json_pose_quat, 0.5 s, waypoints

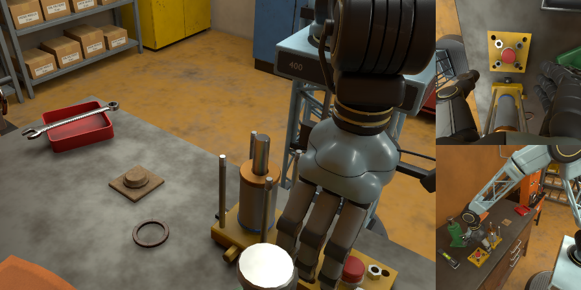R 622 241 989, 0 1 -100, 100 -2 0, 122, tips 0 -74 177, 30 71 178, 0 71 178, -30 71 178. Base. Camera 1010 342 1398, -65 -49 -58, -61 79 0
{"arm": {"position": [0.622, 0.241, 0.989], "rotation": [0.002, -0.713, -0.701, -0.002], "gripper": 0.122, "thumb": [0.000, -0.074, 0.177], "index": [0.030, 0.071, 0.178], "middle": [0.000, 0.071, 0.178], "ring": [-0.030, 0.071, 0.178]}, "base": [0.000, 0.000, 0.000]}

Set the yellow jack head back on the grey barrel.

{"arm": {"position": [0.623, 0.274, 0.958], "rotation": [0.005, -0.713, -0.701, -0.003], "gripper": 0.110, "thumb": [0.000, -0.072, 0.176], "index": [0.030, 0.069, 0.178], "middle": [0.000, 0.069, 0.178], "ring": [-0.030, 0.069, 0.178]}}
